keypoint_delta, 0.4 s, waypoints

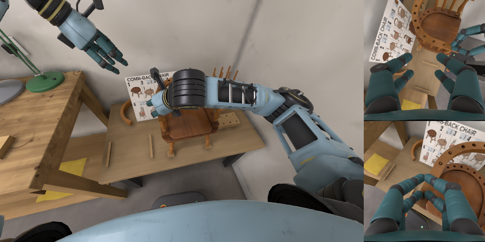R -85 323 303, -45 73 52, 75 0 66, 0, tips 19 -6 132, 19 6 132, -19 8 131, -19 -11 131. L -205 201 375, 42 88 23, 49 0 -87, 42, tips 18 29 131, 19 -29 131, -19 -29 131, -19 29 131. Base. Head -8 54. Camera 715, 0 81 58, 100 0 0

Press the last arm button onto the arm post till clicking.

R499491501498501497505500503t500504498i500494498m500495498r500505499 L501499501500501494495501502t500501500i500500500m500499500r500501499 B500500500 E502500
